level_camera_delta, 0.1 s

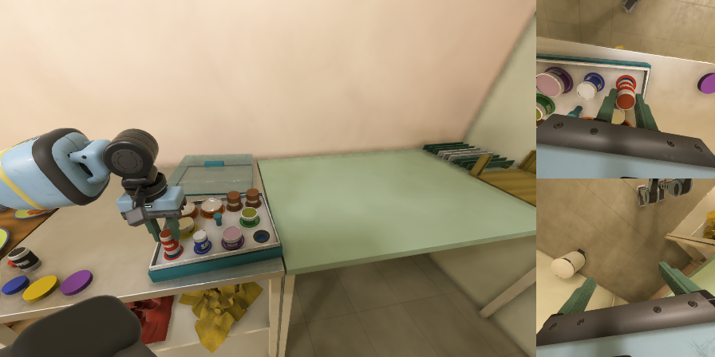R 422 114 -92, 0 100 0, -87 0 49, 110. L -235 348 305, 0 100 0, -100 0 -8, 31. Base. Head 30 32. Camera 451, 0 53 85, 100 0 0

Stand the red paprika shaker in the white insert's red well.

L499514500500500500497 B500500500
